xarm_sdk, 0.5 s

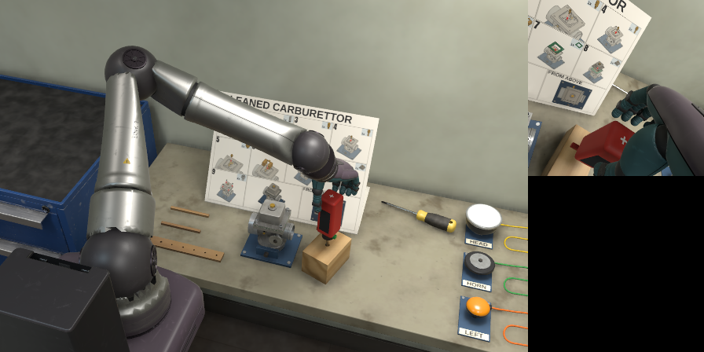R 504 -245 216, 0 0 -100, 94 -35 0, 64, tips 15 8 125, 21 85 126, 4 89 126, -12 89 122, -27 86 110. Base. Camera -445 -399 1097, 72 23 -65, 30 -95 0
arm.set_servo_cartesian([503.9, -244.7, 215.7, 180.0, -0.1, 69.6])
arm.set_gripper_position(563)
arm.move_thumb(15.4, 8.4, 124.7)
arm.move_index(20.7, 85.0, 125.8)
arm.move_middle(4.0, 89.0, 125.7)
arm.move_ring(-12.1, 89.3, 121.8)
arm.move_little(-27.4, 86.4, 109.5)
base.move(0.0, 0.0, 0.0)

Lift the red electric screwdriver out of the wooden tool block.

arm.set_servo_cartesian([503.4, -245.3, 173.2, 179.9, 0.0, 69.5])
arm.set_gripper_position(475)
arm.move_thumb(15.1, 15.2, 124.1)
arm.move_index(20.7, 81.3, 125.7)
arm.move_middle(4.0, 82.3, 125.1)
arm.move_ring(-12.1, 83.1, 121.8)
arm.move_little(-27.5, 86.4, 109.4)
base.move(0.1, 0.0, 0.0)
